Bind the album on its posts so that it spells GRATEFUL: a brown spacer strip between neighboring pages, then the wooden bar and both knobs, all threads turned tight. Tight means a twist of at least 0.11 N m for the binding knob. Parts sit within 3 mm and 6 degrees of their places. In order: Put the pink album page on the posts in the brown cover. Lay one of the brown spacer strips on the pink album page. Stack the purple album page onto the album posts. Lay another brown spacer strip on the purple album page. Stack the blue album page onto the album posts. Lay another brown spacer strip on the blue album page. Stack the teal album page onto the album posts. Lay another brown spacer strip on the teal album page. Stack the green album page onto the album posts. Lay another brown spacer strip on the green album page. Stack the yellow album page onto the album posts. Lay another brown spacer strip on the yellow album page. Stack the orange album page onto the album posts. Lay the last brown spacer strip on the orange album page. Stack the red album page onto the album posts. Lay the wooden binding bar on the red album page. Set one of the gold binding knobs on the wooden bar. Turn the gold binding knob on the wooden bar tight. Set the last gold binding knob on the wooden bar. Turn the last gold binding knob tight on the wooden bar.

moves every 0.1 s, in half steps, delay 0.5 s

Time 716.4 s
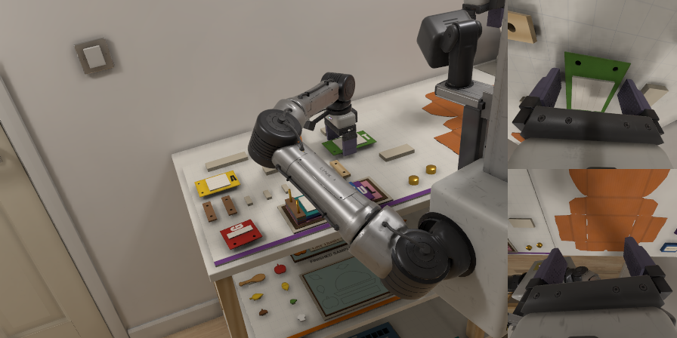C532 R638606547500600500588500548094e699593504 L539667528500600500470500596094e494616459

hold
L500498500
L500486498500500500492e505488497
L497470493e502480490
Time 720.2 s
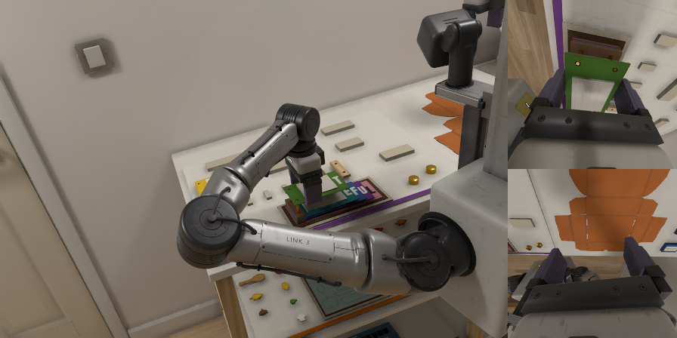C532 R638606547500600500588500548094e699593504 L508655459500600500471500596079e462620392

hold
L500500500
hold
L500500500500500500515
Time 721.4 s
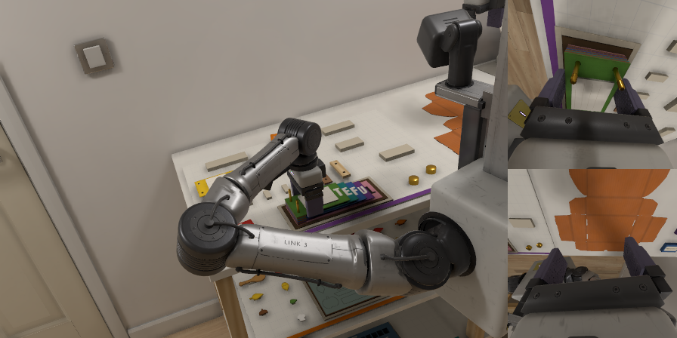C532 R638606547500600500588500548094e699593504 L508663459500600500470500596083e461623393

L506450513e512472512
L512444533e515464531
L523460563e521458563
L533482587e527460588
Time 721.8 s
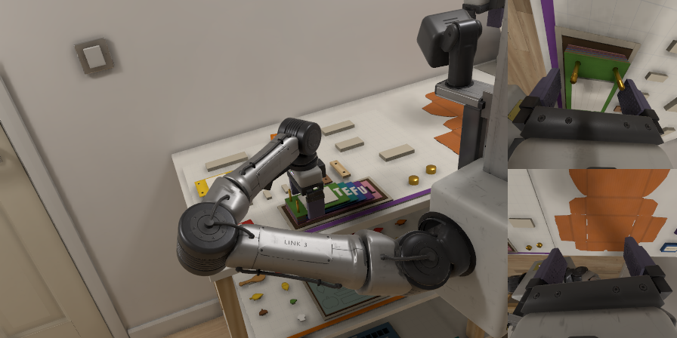C532 R638606547500600500588500548094e699593504 L508662459500600500470500596094e461622392

L539498600e533468599
L541506601e535476600
L534524585e530492585
L525540563e521504565
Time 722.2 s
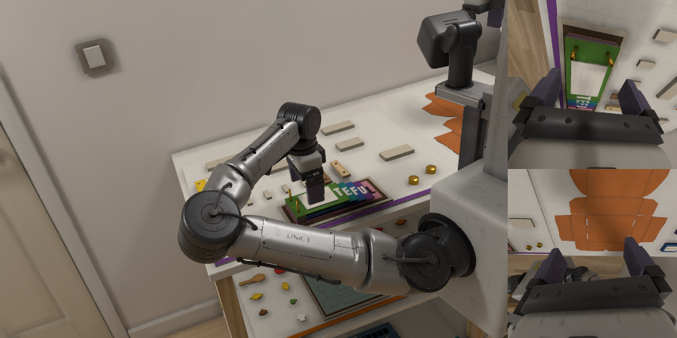C532 R638606547500600500587500548094e699593504 L509651464500600500470500596094e465615400

L514540537
L505532515
L501522504
L500514500
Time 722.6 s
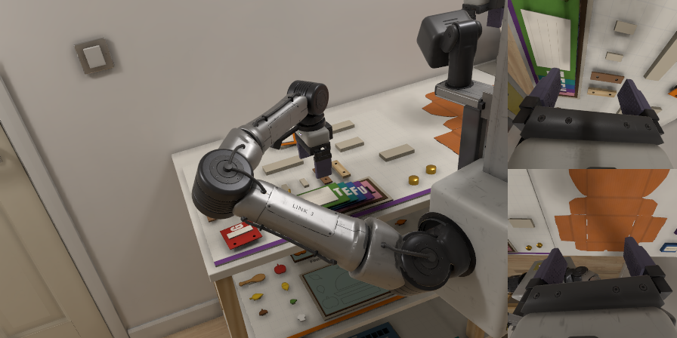C532 R638606547500600500588500548094e699593504 L518651486500600500471500596094e471610421

L500508500
L500504500
L500502500
hold
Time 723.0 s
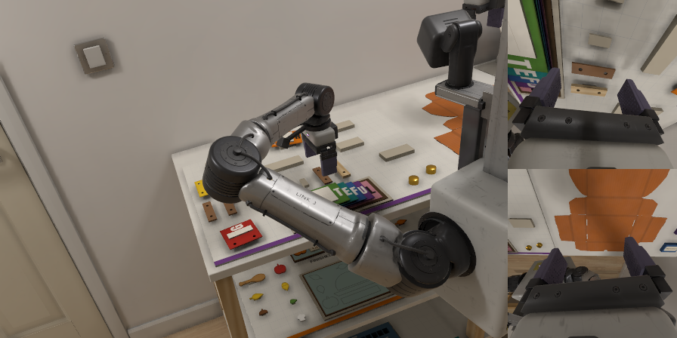C532 R638606547500600500588500548094e699593504 L520659493500600500470500596094e472612427

hold
hold
L500514500
L500530502
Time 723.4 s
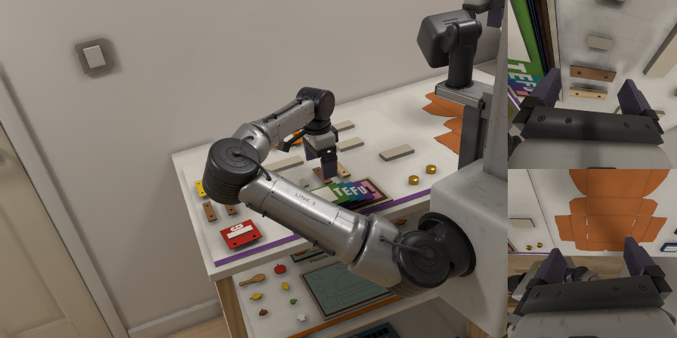C532 R638606547500600500588500548094e699593504 L520661493500600500471500596094e472612427

L500532502
L502526500
L500516498
hold
L500500500
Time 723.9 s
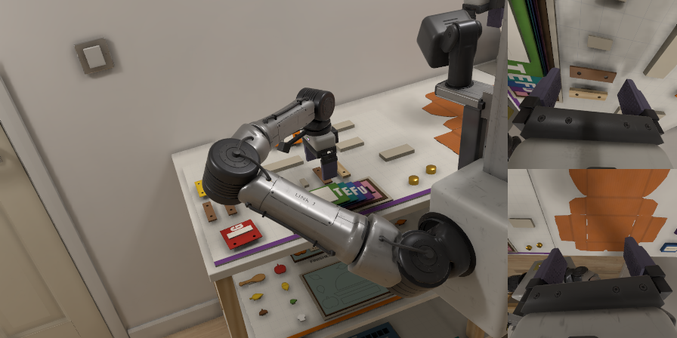C532 R638606547500600500588500548094e699593504 L520663493500600500471500596094e472614427

L500500502500500500479
hold
hold
hold
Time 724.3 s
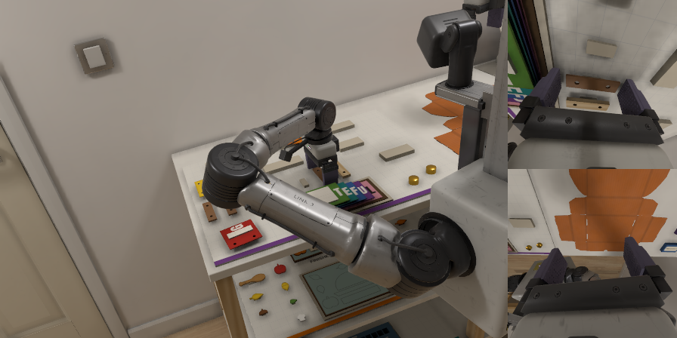C532 R638606547500600500588500548094e699593504 L520668493500600500471500596094e471616428

hold
hold
L500496500
L500484500
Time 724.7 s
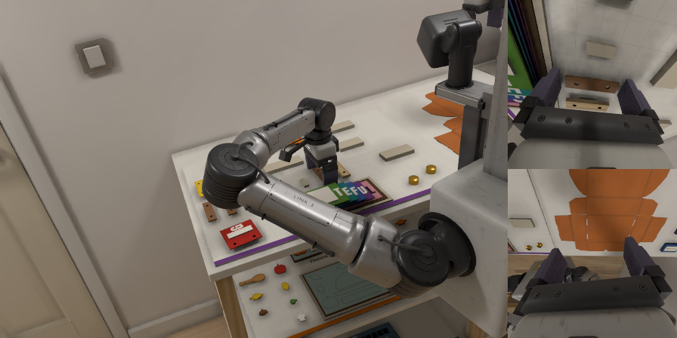C532 R638606547500600500588500548094e699593504 L520668493500600500471500596088e471616428

L500466498500500500490e507480493
L499442496e510470488
L494426491e508470479
L481436470e495482460
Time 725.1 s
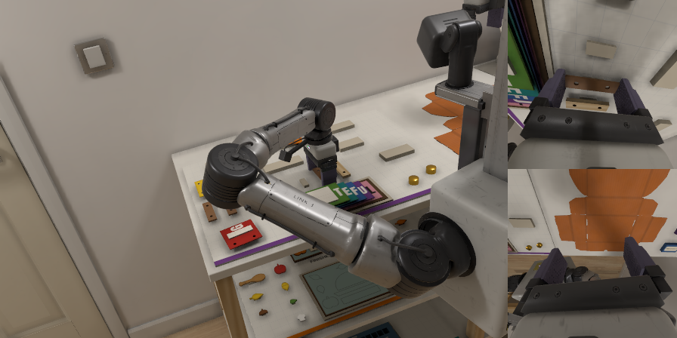C532 R638606547500600500588500548094e699593504 L520667493500600500471500596079e471616428

L469458446e480496440
L457482423e469512421
L449496412e464524408
L445500407e465534400
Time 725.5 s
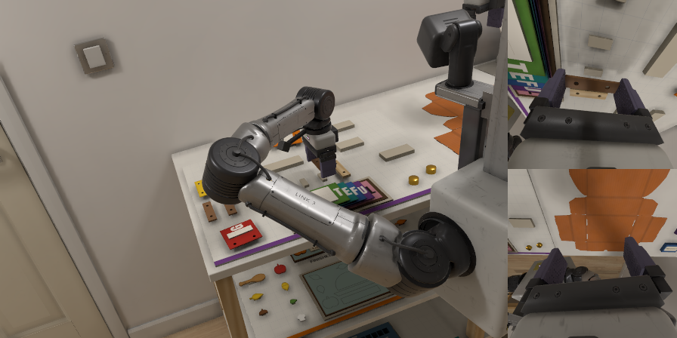C532 R638606547500600500588500548094e699593504 L519654491500600500471500596079e473610425

L447500409e471538401
L455502423e480536417
L466502441
L478502462
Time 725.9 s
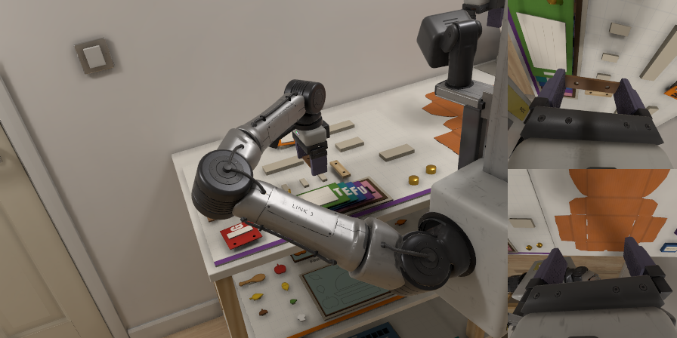C532 R638606547500600500587500548094e699593504 L511650477500600501471499596079e467612408

L487500479
L493502493
L498504498
L500506500
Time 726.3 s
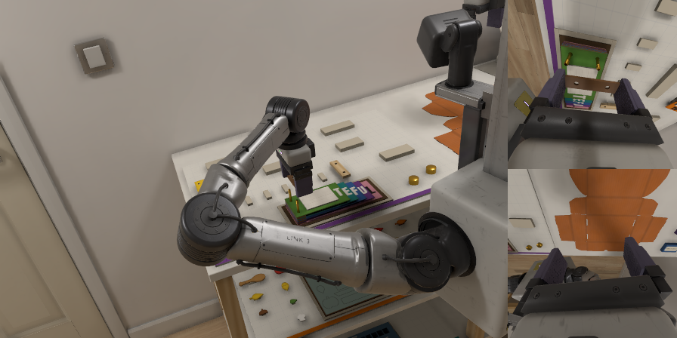C532 R638606547500600500588500548094e699593504 L501650459500600501471499596079e462620390

L500506500
hold
L500502500
hold
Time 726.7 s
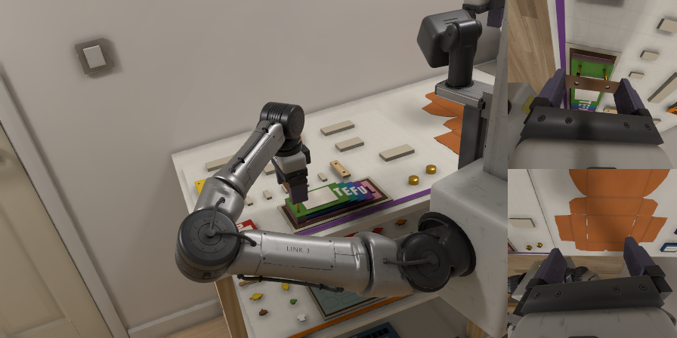C532 R638606547500600500588500548094e699593504 L500651457500600500471500596079e462622387

hold
hold
L500506500
L500512502
L500512502
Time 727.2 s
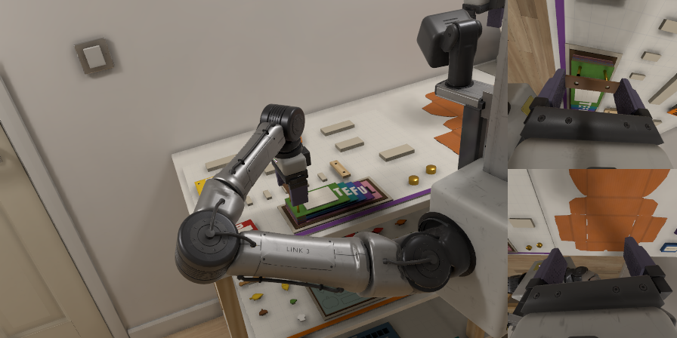C532 R638606547500600500588500548094e699593504 L500652457500600500471500596079e461623386

L500514500
L500526500
L500536500
L500534500
L500524500
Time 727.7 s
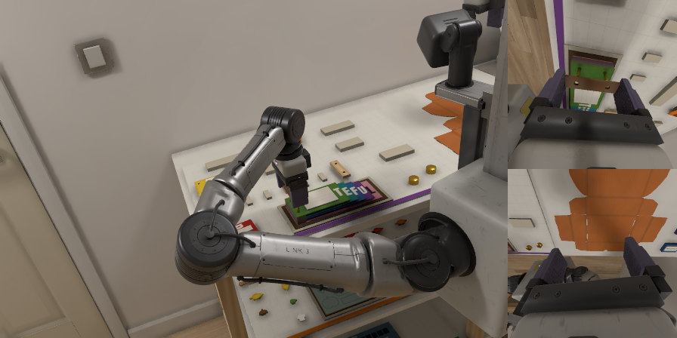C532 R638606547500600500588500548094e699593504 L500653457500600500471500596079e461623387

hold
L500502500
hold
hold
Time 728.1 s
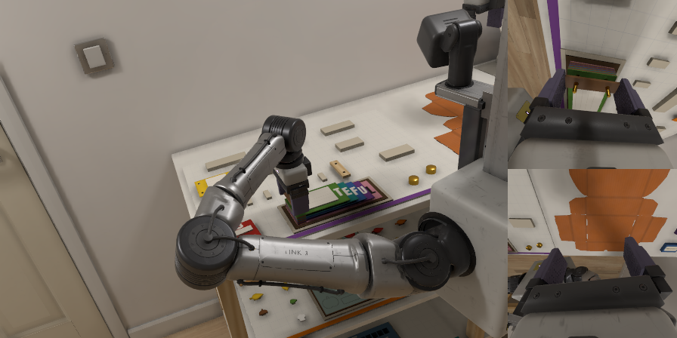C532 R638606547500600500588500548094e699593504 L500660457500600500471500596079e460626386

L500500500500500500515
hold
hold
hold
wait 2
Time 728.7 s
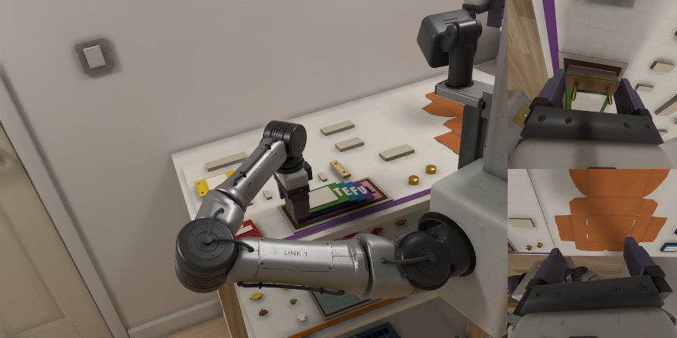C532 R638606547500600500588500548094e699593504 L500662457500600500471500596079e460627386

L500492500
L500480500
L493464505e506482501
L482450511e508478503
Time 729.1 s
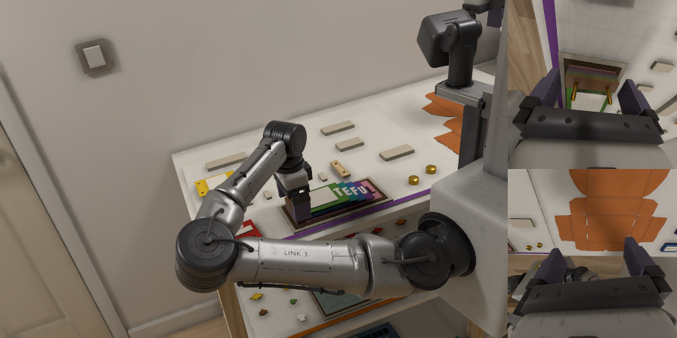C532 R638606547500600500588500548094e699593504 L500662457500600500471500596094e460627386

L465454526e506482511
L442474542e503492519
L425492554e499500526
L418504559e497504528
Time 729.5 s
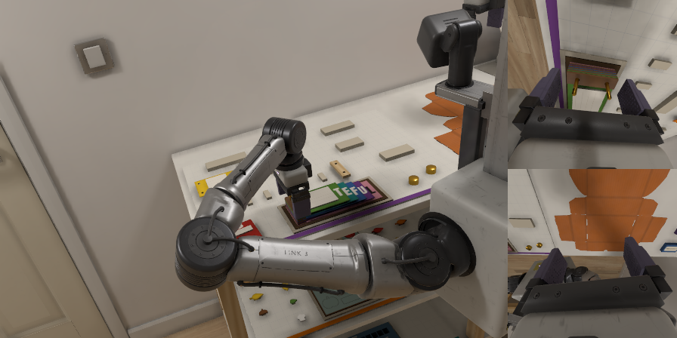C532 R638606547500600500588500548094e699593504 L499657457500600500470500596094e461625386

L416512562e498504534
L416516562e499504540
L416518560e500504543
L416520560e502504547
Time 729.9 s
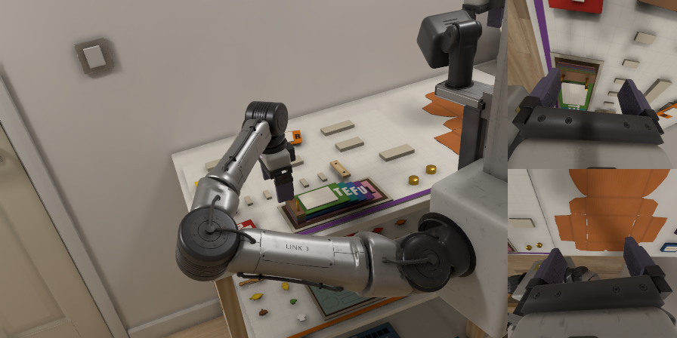C532 R638606547500600500588500548094e699593504 L487650465500600500471500596094e461623390

L416520560e505504554
L416518562e508504560
L420516559e509504563
L430514552e512504559
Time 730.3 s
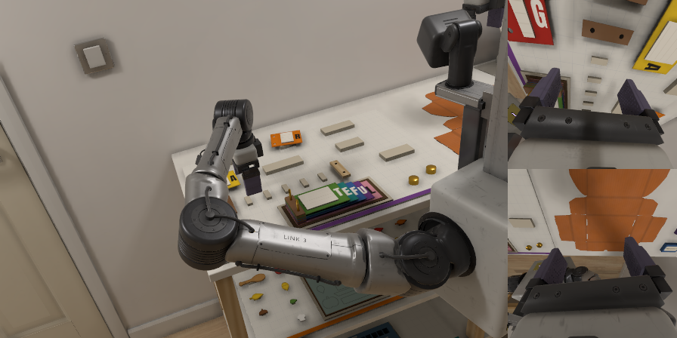C532 R638606547500600500588500548094e699593504 L469653478501600500471500596094e461624399

L446514539
L465510524
L481508513
L493510507
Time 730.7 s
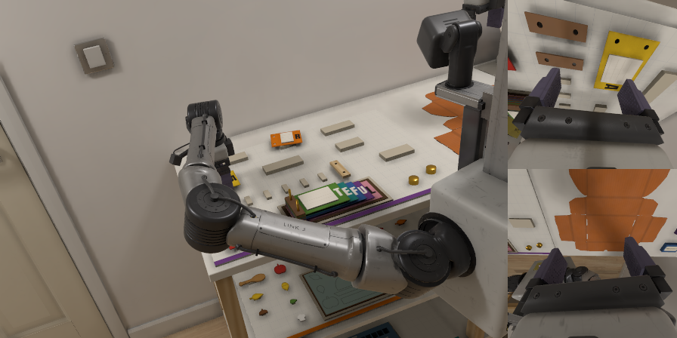C532 R638606547500600500588500548094e699593504 L450657491501600500471500596094e462624412

L498508502
L500506500
hold
hold
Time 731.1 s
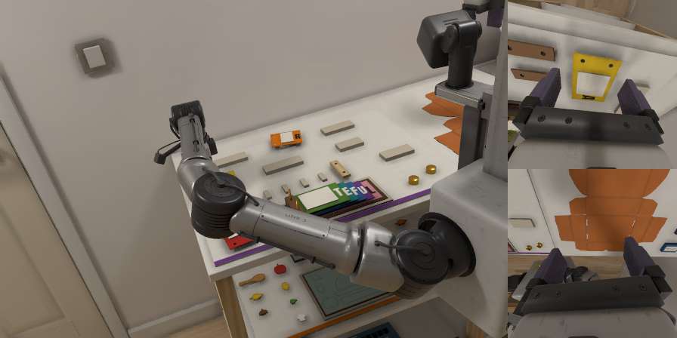C532 R638606547500600500588500548094e699593504 L442659497500600500471500596094e464626420

hold
L513512504
L525524507
L519530505
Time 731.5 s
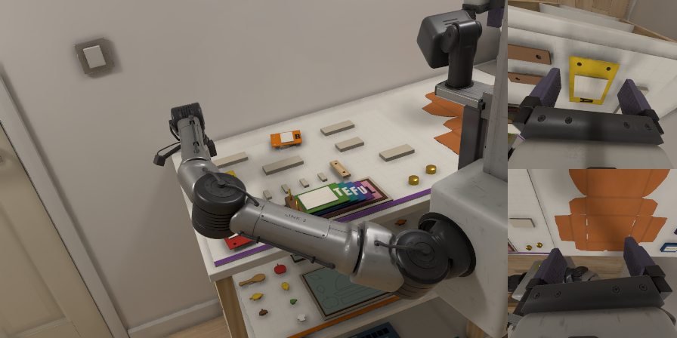C532 R638606547500600500588500548094e699593504 L442660497500600500471500596094e464626420

L509528504
L502518500
hold
hold
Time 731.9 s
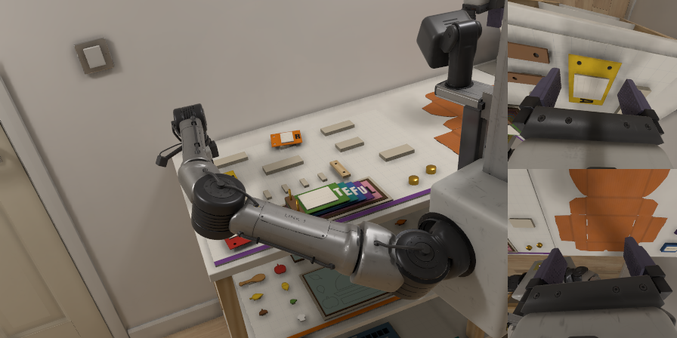C532 R638606547500600500588500548094e699593504 L444663498500600500471500596094e463627419

L500500500500500500480
hold
hold
hold
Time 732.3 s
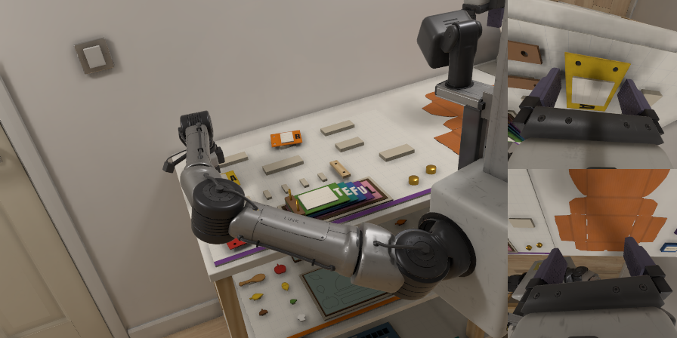C532 R638606547500600500588500548094e699593504 L445667498500600500471500596094e463629419

hold
hold
L500496500
L502484500500500500492
L507472497
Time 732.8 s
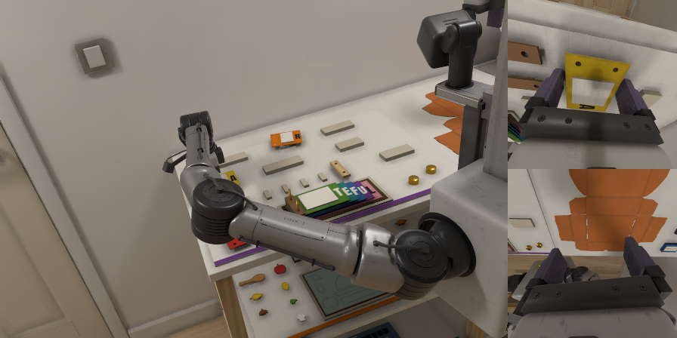C532 R638606547500600500588500548094e699593504 L445667499500600500471500596079e463629419

L523466484e501478482
L546466470
L567468455
L581472447
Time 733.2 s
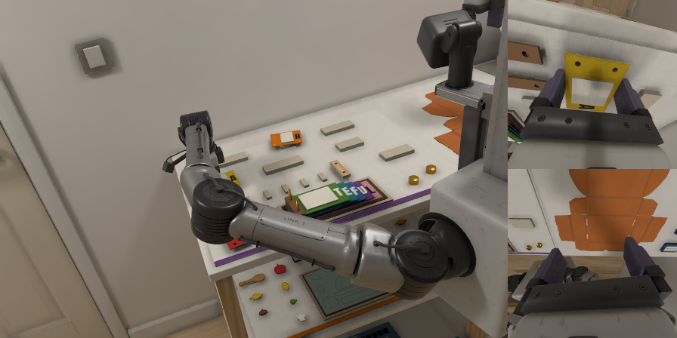C532 R638606547500600500588500548094e699593504 L446665498500600500471500596079e463628419

L585472444
L587472442e499484451
L587472442
L587476442
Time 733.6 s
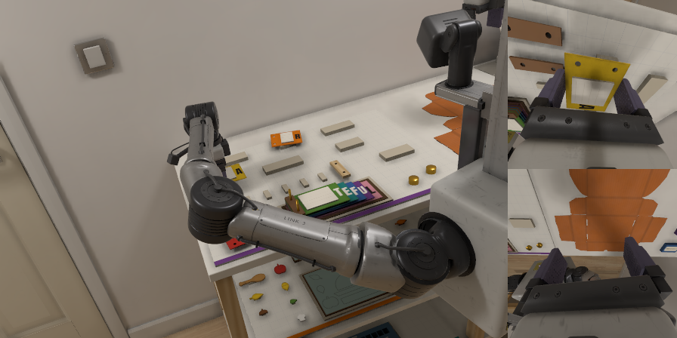C532 R638606547500600500588500548094e699593504 L455658493499600500470499596079e462625412

L587486442
L588494441e501492470
L590498441e503488472
L587498444e504488478
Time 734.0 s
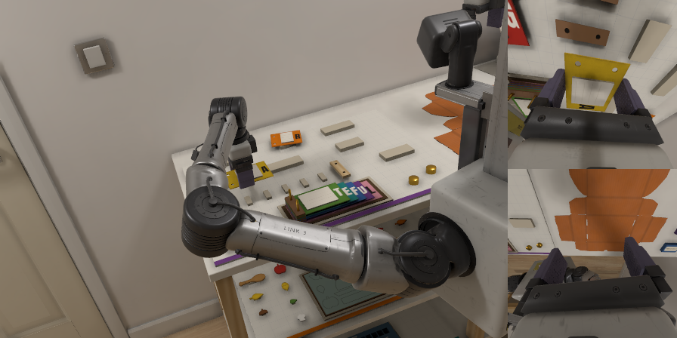C532 R638606547500600500588500548094e699593504 L474652481499600501471499596079e462622401

L574500452e504490487
L555502463e504492491
L537502476
L521502487
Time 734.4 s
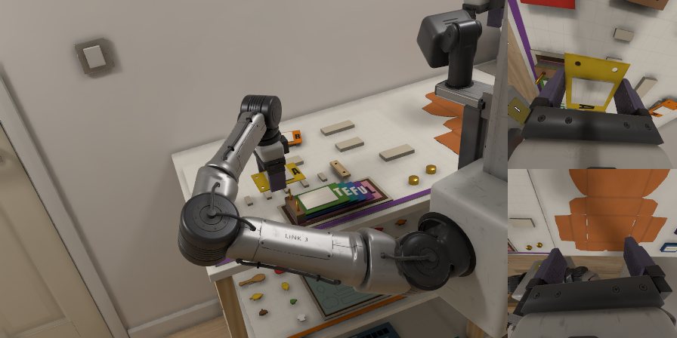C532 R638606547500600500588500548094e699593504 L493650468499600501471499596079e462620394

L509504495
L504506499
L500506500
L500504500
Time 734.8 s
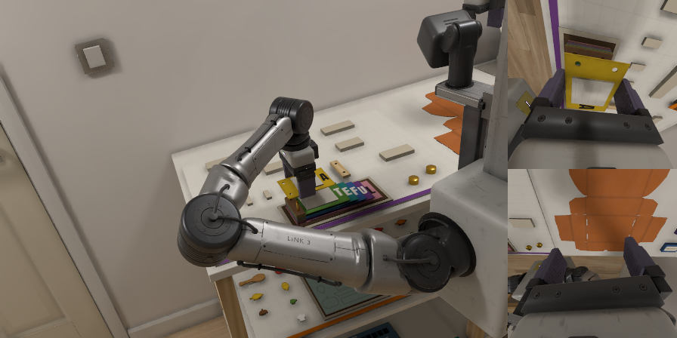C532 R638606547500600500588500548094e699593504 L506650460499600500470500596079e463618392

L500502500
L500502500
hold
hold
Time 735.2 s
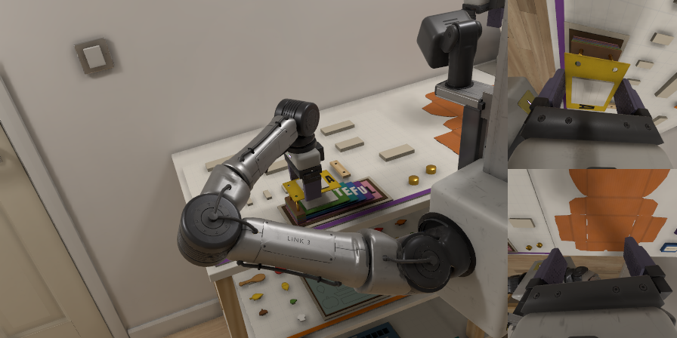C532 R638606547500600500588500548094e699593504 L507651459500600500471500596079e463619392

hold
L500506500
L498510500
L498512500
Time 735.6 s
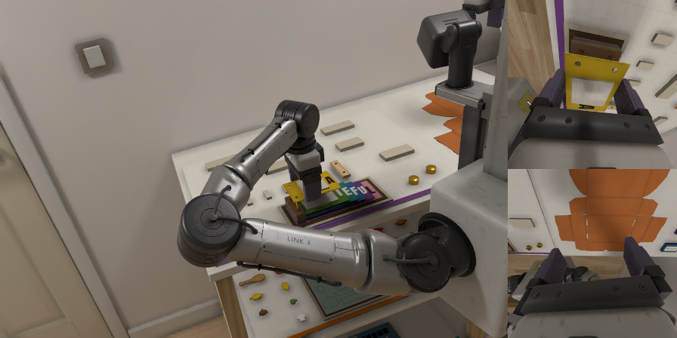C532 R638606547500600500588500548094e699593504 L507652459500600500471500596079e463619392

L500514500
L500524500
L500532500
L500530500
L500522500
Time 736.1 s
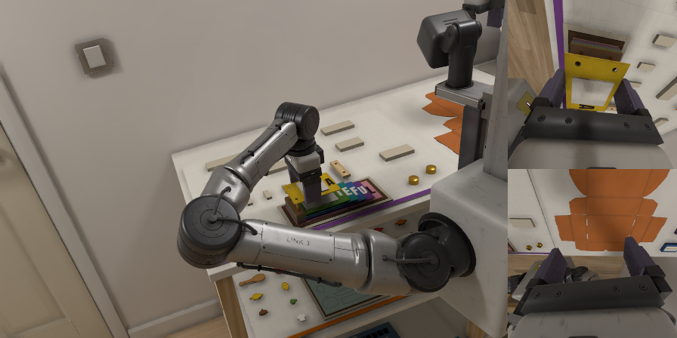C532 R638606547500600500588500548094e699593504 L507654459500600500471500596079e462620392

L500510500
hold
hold
L500500500500500500515
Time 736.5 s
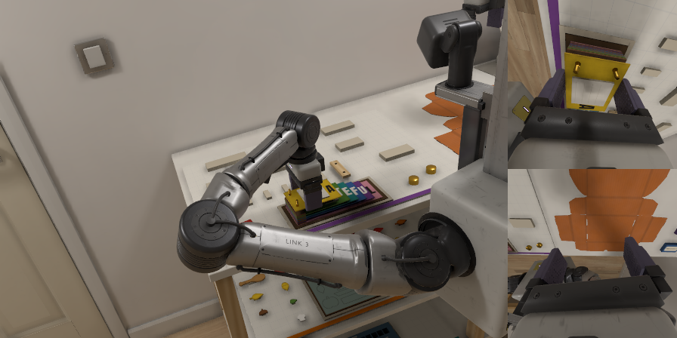C532 R638606547500600500588500548094e699593504 L507660459500600500471500596079e461622392

hold
hold
hold
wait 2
L500498500
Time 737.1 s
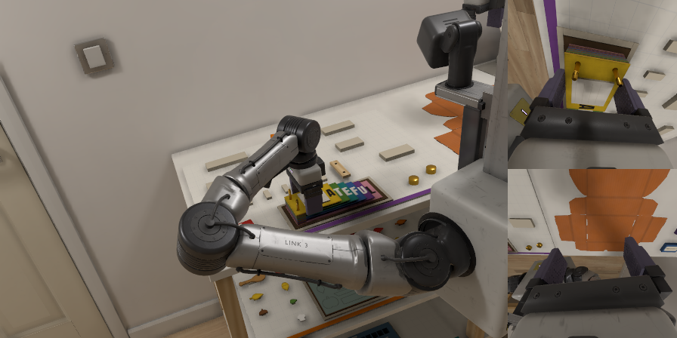C532 R638606547500600500588500548094e699593504 L507661459500600500471500596079e461623392

L500484502
L498468502
L483456505e507482493
L463450512
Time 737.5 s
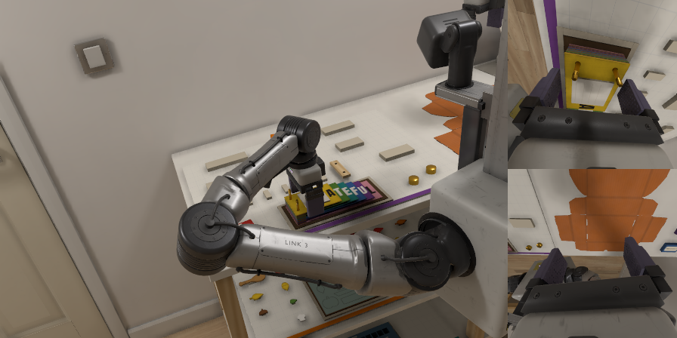C532 R638606547500600500588500548094e699593504 L507661459500600500471500596094e461623392

L435466521
L412488527
L399504531
L397514532
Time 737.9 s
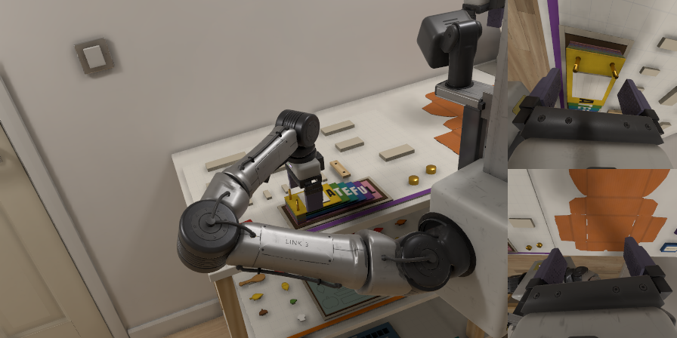C532 R638606547500600500588500548094e699593504 L506655460500600500471500596094e462621392

L399524533e493518503
L401528531e495512505
L408528528
L420528524
